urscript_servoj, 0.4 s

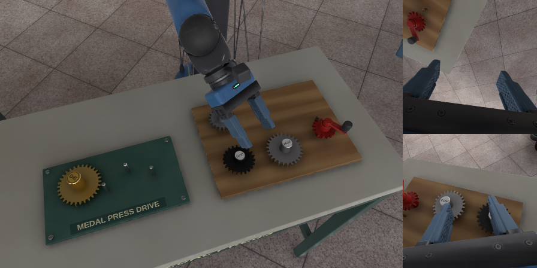R joints 3 6 84 29 -45 141, 627 -172 105, 71 30 -63, 39 -92 1, 58. L joints -4 26 89 0 -107 19, 605 179 217, 14 -1 -99, -25 97 -5, 94. Torso joints 832. Camera 908 -384 637, -50 17 -85, 33 94 -1
servoj([0.0593, 0.0968, 1.4601, 0.4989, -0.7897, 2.4683]) # right
rq_move(97) # right
servoj([-0.0688, 0.4526, 1.5583, 0.0002, -1.8682, 0.3300]) # left
rq_move(0) # left
set_torso([0.832])

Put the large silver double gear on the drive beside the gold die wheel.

servoj([-0.0531, 0.1447, 1.4002, 0.5083, -0.7771, 2.4599]) # right
servoj([-0.0692, 0.4518, 1.5603, 0.0004, -1.8691, 0.3304]) # left
